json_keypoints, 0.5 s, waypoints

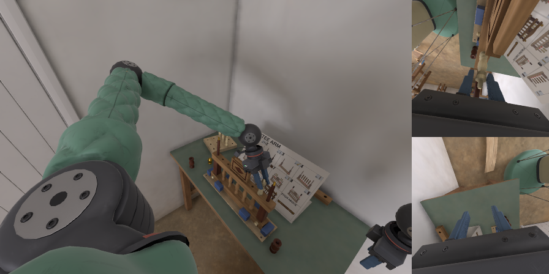R 601 -125 242, 0 0 -100, -99 12 0, 50. L 572 228 269, -6 -53 -85, 99 -12 1, 30. Base. Camera 122 67 837, 53 59 -62, 74 -67 -1
{"right": {"points": [600.7, -124.8, 362.5, 635.5, -129.2, 242.6, 566.4, -120.8, 242.4]}, "left": {"points": [579.2, 291.3, 371.2, 596.8, 225.2, 269.6, 547.7, 231.1, 269.2]}, "base": [0.0, 0.0, 0.000]}

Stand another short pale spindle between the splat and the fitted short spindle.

{"right": {"points": [600.3, -125.2, 362.8, 635.2, -129.6, 242.8, 566.1, -121.2, 242.7]}, "left": {"points": [590.7, 328.6, 412.0, 608.8, 263.9, 309.5, 559.6, 269.0, 309.5]}, "base": [0.1, 0.0, 0.000]}
